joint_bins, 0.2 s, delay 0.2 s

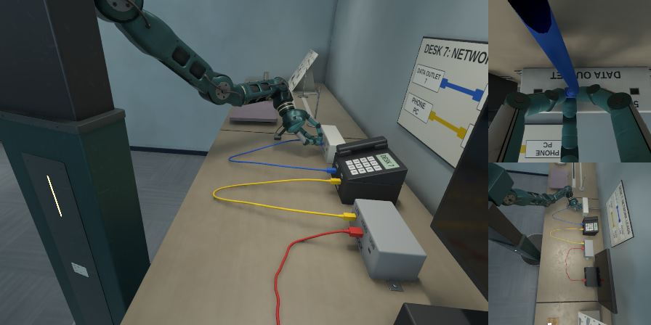R joints 33 43 49 -44 -94 -3, 498 -457 57, 21 -78 -59, 91 -7 41, 5, tips 0 -13 150, 14 8 151, -3 2 150. Torso joints 623. Base. Camera -476 -518 434, 84 30 -46, 35 -94 3

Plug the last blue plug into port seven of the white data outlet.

127 125 133 128 125 127 21 128 126 128 130 129 128 127 129 128 128 128 128 128
